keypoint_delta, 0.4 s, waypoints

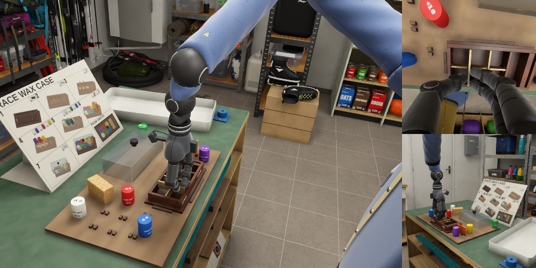R -30 620 769, 0 100 2, 31 -2 95, 3, tips 0 -14 176, 15 11 178, -15 12 178. Camera 687, 3 51 86, 100 -6 0

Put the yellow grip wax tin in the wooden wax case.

R499495500498500490504500510t500495500i500506500m500506500
